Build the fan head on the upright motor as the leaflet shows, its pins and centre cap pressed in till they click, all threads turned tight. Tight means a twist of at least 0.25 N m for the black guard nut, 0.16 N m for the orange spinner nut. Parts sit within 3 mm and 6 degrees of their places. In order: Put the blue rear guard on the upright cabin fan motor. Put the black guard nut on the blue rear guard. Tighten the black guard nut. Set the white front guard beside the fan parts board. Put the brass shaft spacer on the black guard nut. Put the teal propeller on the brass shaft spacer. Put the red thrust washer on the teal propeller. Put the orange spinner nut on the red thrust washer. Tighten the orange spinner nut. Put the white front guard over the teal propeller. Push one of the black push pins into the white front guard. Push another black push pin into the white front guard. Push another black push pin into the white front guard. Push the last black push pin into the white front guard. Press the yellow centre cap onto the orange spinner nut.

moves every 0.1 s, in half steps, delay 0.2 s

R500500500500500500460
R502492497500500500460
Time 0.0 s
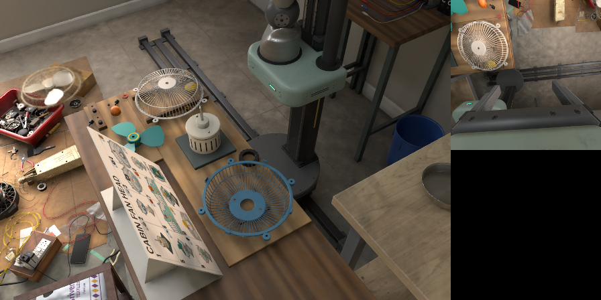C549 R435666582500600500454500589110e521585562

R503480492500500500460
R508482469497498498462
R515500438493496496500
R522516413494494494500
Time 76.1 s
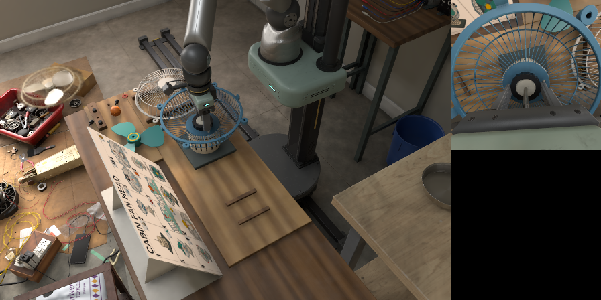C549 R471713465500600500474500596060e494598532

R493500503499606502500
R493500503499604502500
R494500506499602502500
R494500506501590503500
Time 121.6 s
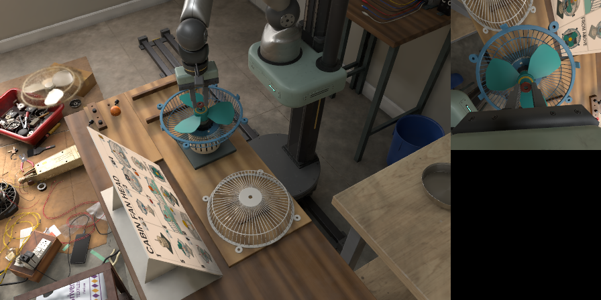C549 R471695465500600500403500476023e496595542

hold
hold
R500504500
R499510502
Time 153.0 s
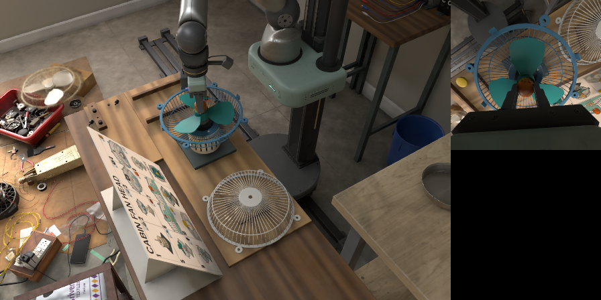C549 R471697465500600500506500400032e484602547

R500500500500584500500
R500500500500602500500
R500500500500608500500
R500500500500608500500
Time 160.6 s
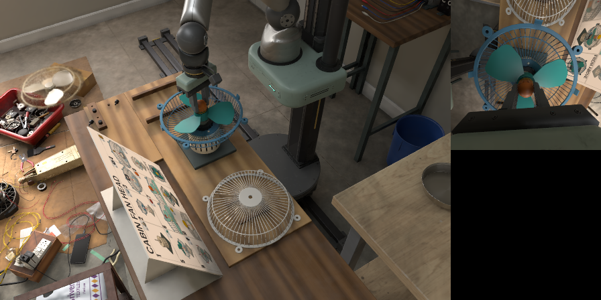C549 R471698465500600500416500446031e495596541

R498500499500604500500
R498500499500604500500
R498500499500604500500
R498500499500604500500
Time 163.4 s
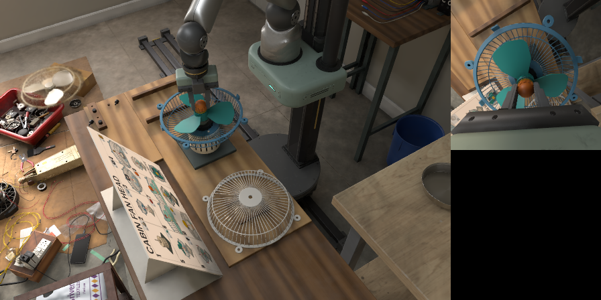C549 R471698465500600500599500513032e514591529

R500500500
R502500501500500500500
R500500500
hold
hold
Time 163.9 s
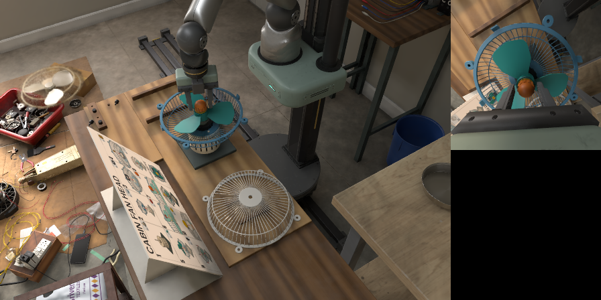C549 R471698465500600500599500512047e514591529

hold
R501482498500498500525
R504466493499494497500
R514466476495484489500
R524478456492470480500
R535496437487456472500e456522480
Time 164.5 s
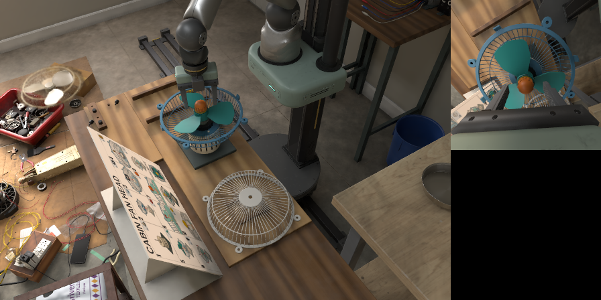C549 R472693464502600499599498516072e514591530

R544512423482446469500
R547520418476444467500
R550520418472444467500
R547518418466446468500
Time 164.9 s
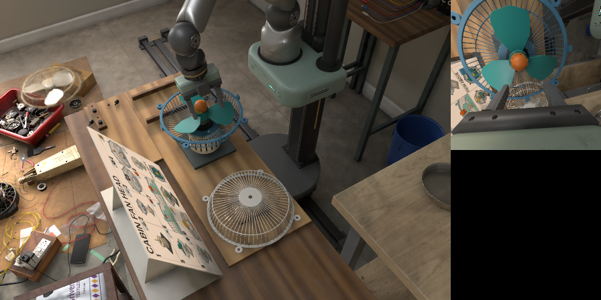C549 R479692452521598494588484545072e506595526

R547518418463448468500
R547516418461452472500
R545518417460456473500
R544526419462464477500e442580457
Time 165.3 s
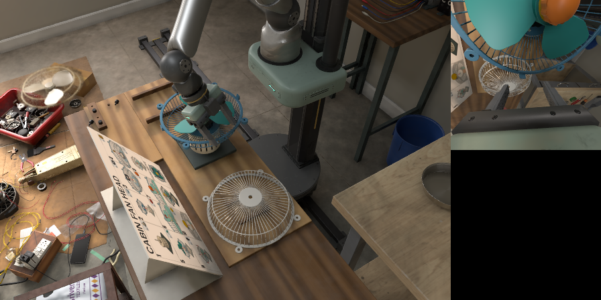C549 R491697432551585486553482583072e489610515

R542536420471474483500e457580452
R539546423482486491500
R539554427492494497500
R528558447
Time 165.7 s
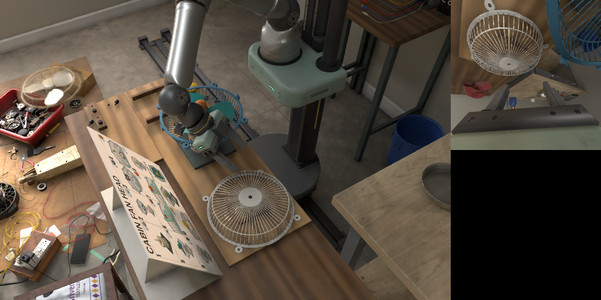C549 R500703414567572481529498596072e480627504

R516554465
R507542483
R504530493
R500516500
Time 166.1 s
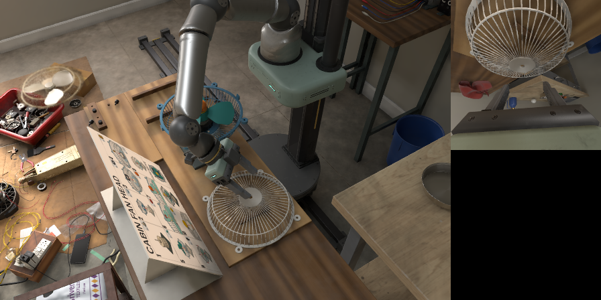C549 R506715404568571481527500596072e481636495

hold
hold
R500500500
hold
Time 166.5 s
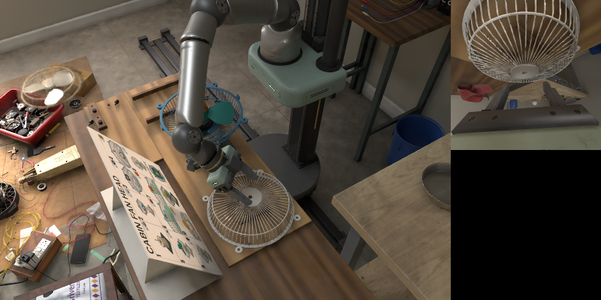C549 R506718403568571481528500596072e481637495

hold
R498512499
R498524499
R500524500499500497500
R500518500
R498514499500500500500
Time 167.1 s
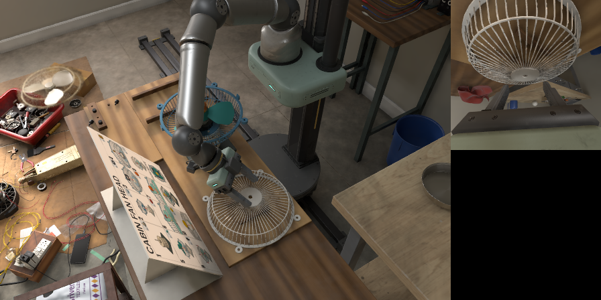C549 R506721403568571481528500596072e480640494

R500514500
hold
hold
hold
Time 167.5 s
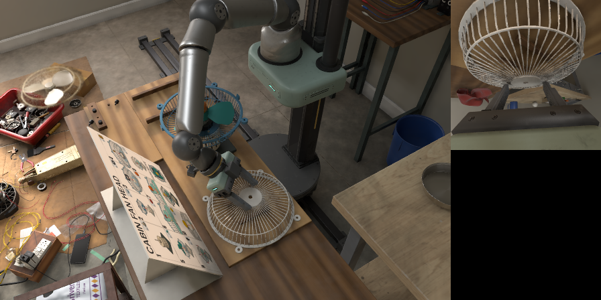C549 R506724403568570481528500596072e480641494

R500500500500500500460
R500500500500500500460
R500502500500500500460
R501502498500500500490
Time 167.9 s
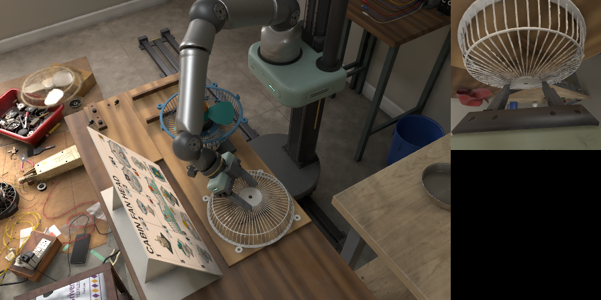C549 R506724403568570481528500596061e480641494

R501502498500500500490
R501500498500500500490
R500496500
R500492500
R500486500
R500480500
R500478500
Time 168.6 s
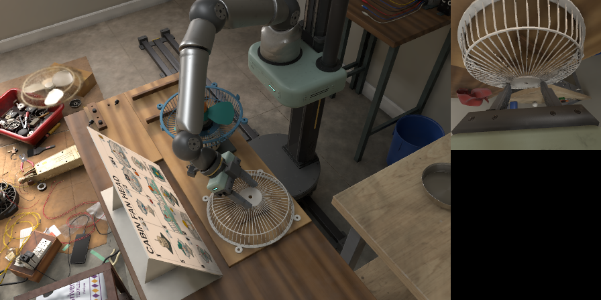C549 R506723403568570481528500596061e480640494

R500476500
R500480500
R500484500
R500490500
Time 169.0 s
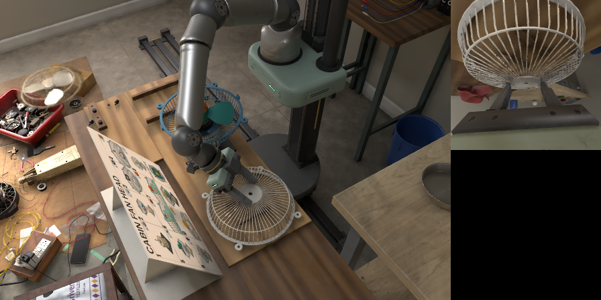C549 R506718403568570481528500596061e481638495

hold
hold
hold
hold
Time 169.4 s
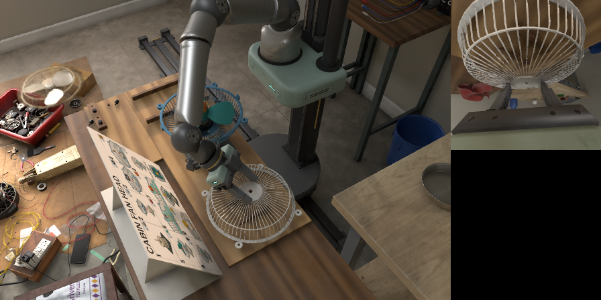C549 R506717403568570481528500596061e481637495

hold
R500484500
R500466500
R500450500
R499442502
R499432502
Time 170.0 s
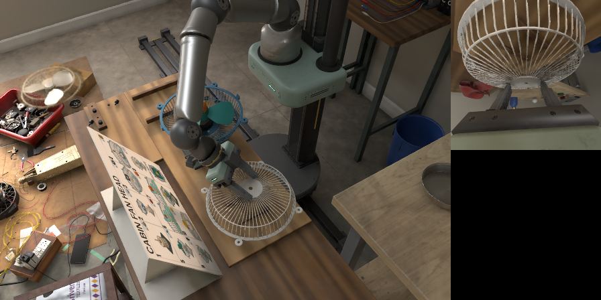C549 R506711403568570481528500596061e482634496

R500426500
R500422500
R499424502e507476514
R497428505
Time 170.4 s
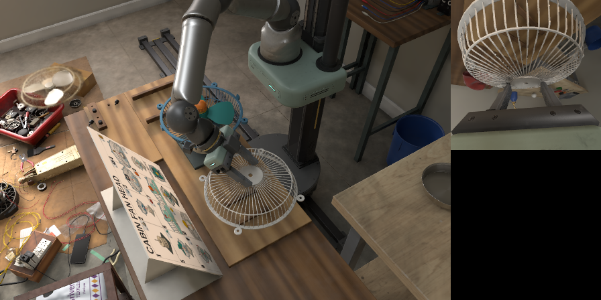C549 R506695403568570481528500596061e485627499

R494434508
R493440514
R489446519
R488452526
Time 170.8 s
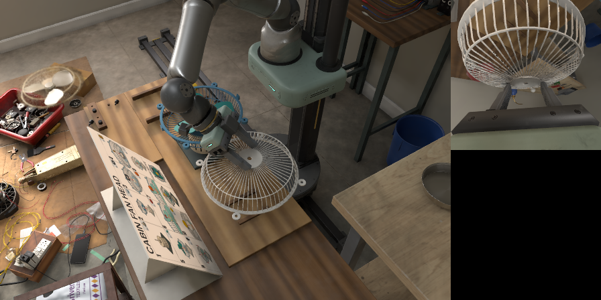C549 R505680405568571481528500596061e487622503

R484456531
R480462537
R478470541
R476476547
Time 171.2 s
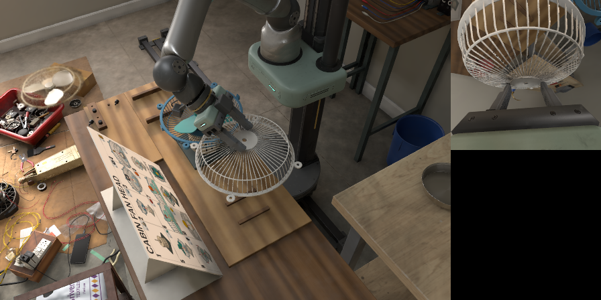C549 R502672411568570480528500596061e487617507

R473482552
R468486558
R466492562
R464496565
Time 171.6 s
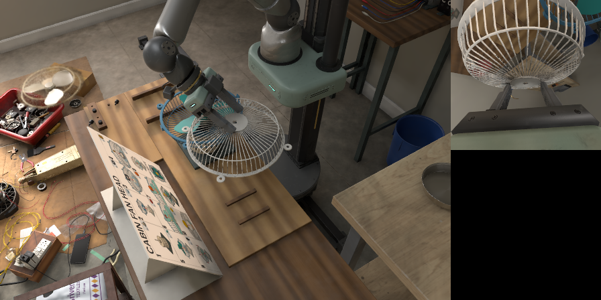C549 R495667423568570480528500596061e487610518

R464498565
R465496568
R465498568e496482545
R465502568e496486543
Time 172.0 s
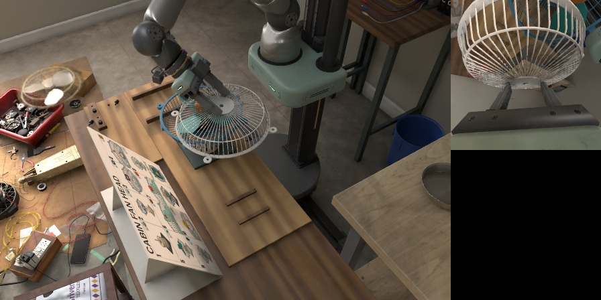C549 R487666437568570480528500596061e487605528

R464506565e499488538
R467512564e499490533
R467518564e498492532
R467522560e496496528
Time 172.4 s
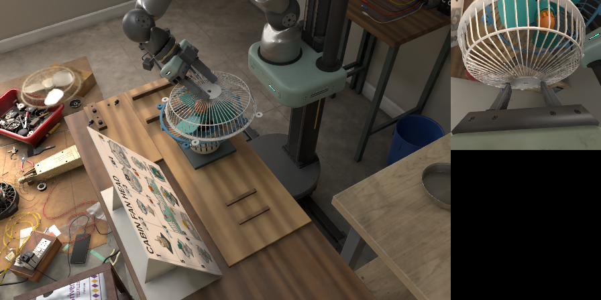C549 R480667450568570480528500596061e486603535

R469526554e495498526
R478530541e492502516
R485534526e489506509
R492536512502500501500e489508502
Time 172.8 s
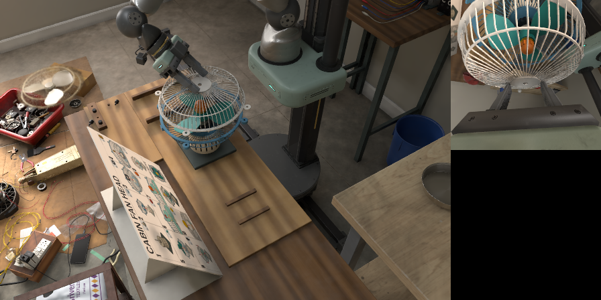C549 R473673463568570480528500596061e486601541

R498534503e489508498
R503526499e489508498
R501518498
R500510500
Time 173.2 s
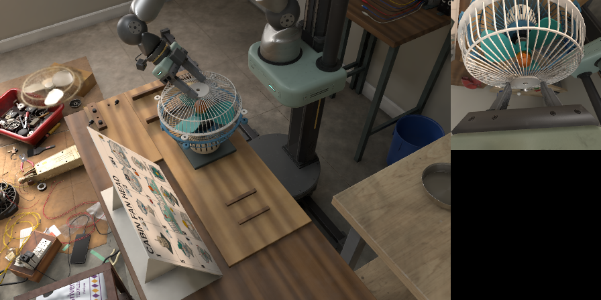C549 R472681465568571481527499596061e483603542

hold
hold
hold
hold
R500504500
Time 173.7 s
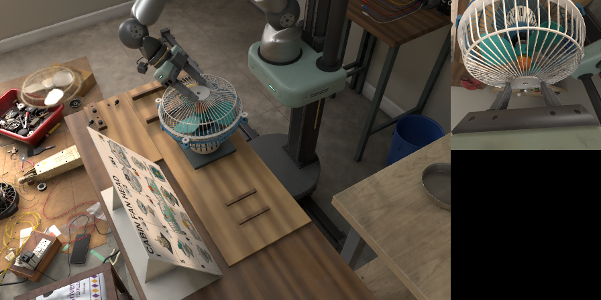C549 R472682465568571481528499596061e482604542

R500508500
R500510500
R500508500
R500508500
R500510500
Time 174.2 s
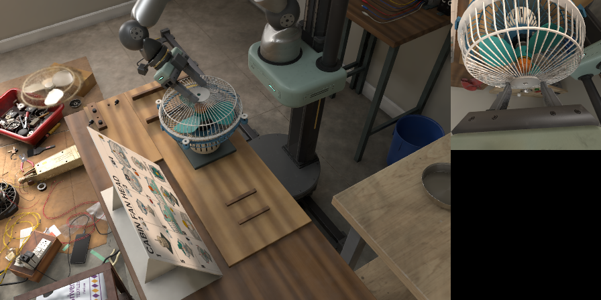C549 R472684465568571481528499596061e481604542

R499510502
R499508502
hold
hold
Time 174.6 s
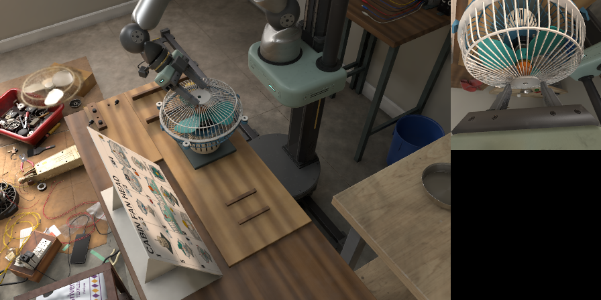C549 R472686465568571481528499596061e481605542

hold
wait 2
R500500500500500500513
hold
hold
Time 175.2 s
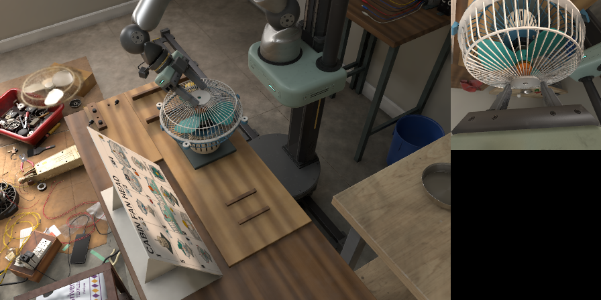C549 R472686465568571481528499596074e481605542

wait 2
R485486504
R470472509
R453470519502506501500
R443480527504512505500
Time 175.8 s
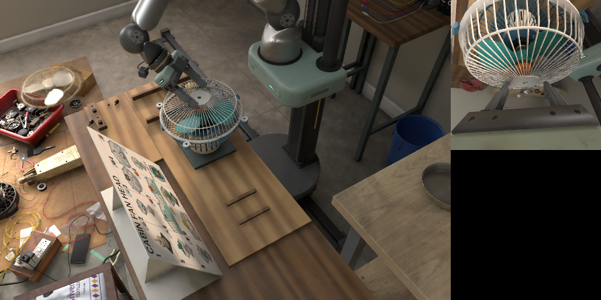C549 R471685465568571481528499596074e480605542

R434506538506522509500
R431532546507532512500
R431544550507536512500
R431548553505538511500
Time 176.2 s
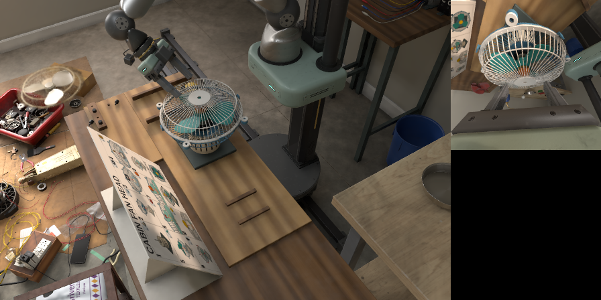C549 R457683472562575475540498592074e480604546

R431548550503540509500
R430548552503540509500
R430548552502538508500
R430546552498540506500
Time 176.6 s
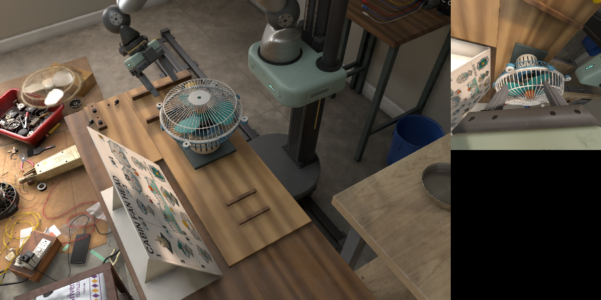C549 R442693483547580462565499576074e480604552

R430546552498540503500e481516536
R431546553496540502500e477520538
R430546552493540503500e477522538
R430546552493538503500e475526538
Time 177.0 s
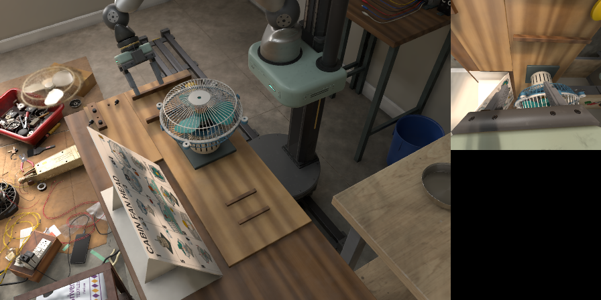C549 R426704495530581449584502554074e475608560

R430544552491538499500
R430544552489540498500
R431544553487538498500
R432544551485536497500
